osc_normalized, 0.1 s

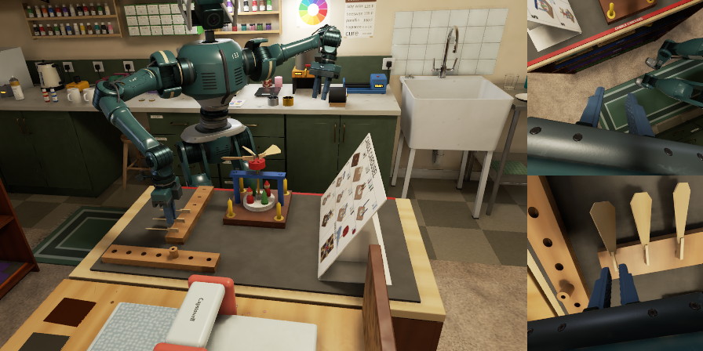R 521 -393 90, 0 0 -100, -78 63 0, 13. L 401 272 331, 8 -31 -95, -97 -26 0, 32. Base. Camera 1513 -604 734, -77 43 -47, 50 86 -5

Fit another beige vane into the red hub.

[0.004, -0.001, -0.029, 0.002, 0.002, -0.016, 0.77, 0.000, 0.000, 0.000, 0.000, 0.000, 0.000, 0.41, 0.000, 0.000, 0.000]
